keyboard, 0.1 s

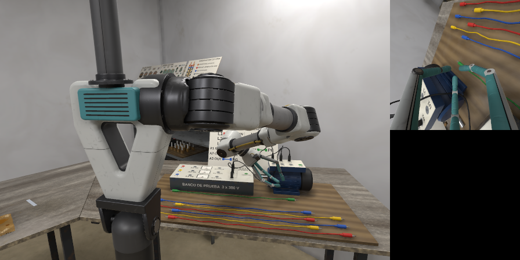R 369 459 975, 73 66 -15, -63 75 22, 24, tips 0 -18 199, 16 9 200, -16 9 199. Base. Camera 1461, -1 21 98, 100 3 0

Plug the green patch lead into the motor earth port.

> d1 f11 s1 k1 q1
